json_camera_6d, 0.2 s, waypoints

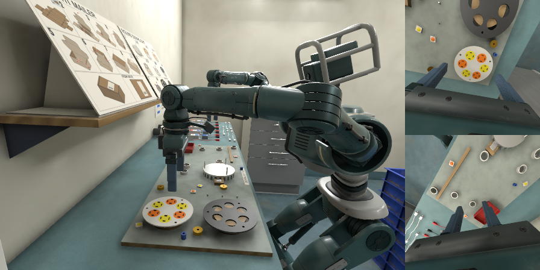R 51 -84 1080, -4 97 25, -66 17 -74, 44. L -69 109 568, -3 97 25, -6 24 -97, 110. Base. Camera 392, 3 -97 -25
{"right": {"position": [0.051, -0.084, 1.080], "rotation": [0.753, 0.190, -0.630, -0.657, 0.166, -0.736], "gripper": 0.044}, "left": {"position": [-0.069, 0.109, 0.568], "rotation": [0.998, 0.043, -0.052, -0.060, 0.245, -0.968], "gripper": 0.110}, "base": [0.000, 0.000, 0.000]}

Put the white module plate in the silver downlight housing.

{"right": {"position": [0.037, -0.071, 1.115], "rotation": [0.641, 0.214, -0.737, -0.766, 0.135, -0.628], "gripper": 0.026}, "left": {"position": [-0.089, 0.145, 0.570], "rotation": [0.998, 0.048, -0.051, -0.061, 0.243, -0.968], "gripper": 0.110}, "base": [0.000, 0.000, 0.000]}
